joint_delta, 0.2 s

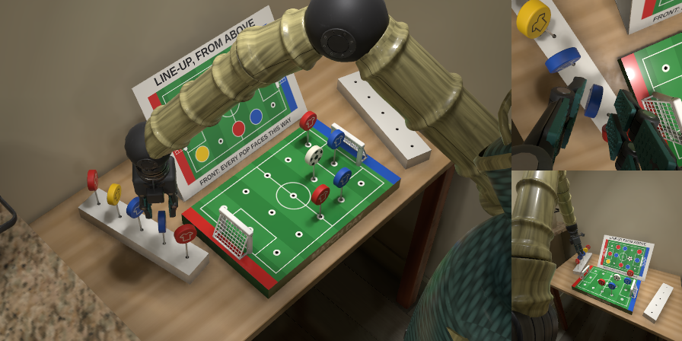R joints 136 -13 16 96 -21 -37 85, 776 6 177, 13 -14 -98, -74 -67 0, 35. Torso joints 668. Camera 10 686 1462, 39 -52 -76, -79 -61 0

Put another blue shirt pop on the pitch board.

R486492493495504509507495
